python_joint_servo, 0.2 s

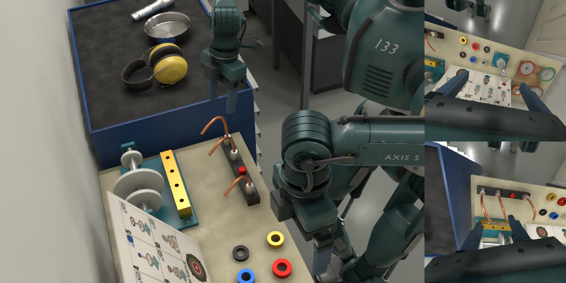R joints 104 45 -94 120 -86 84 -124, 408 -138 213, 16 7 -99, -33 95 2, 55. L joints -29 130 38 93 124 -91 26, 442 344 339, 0 0 -100, 0 100 0, 110. Torso joints 442. Base. Camera 653 725 997, -16 -68 -71, -94 33 -10
right.servo_j([1.815, 0.794, -1.638, 2.095, -1.502, 1.467, -2.169])
right.gripper.move(0.055)
left.servo_j([-0.500, 2.267, 0.664, 1.618, 2.170, -1.581, 0.445])
left.gripper.move(0.110)
torso.move(0.442)
base.move(0.000, 0.000, 0.000)

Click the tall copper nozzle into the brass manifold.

right.servo_j([1.779, 0.917, -1.698, 2.170, -1.601, 1.383, -2.310])
right.gripper.move(0.030)
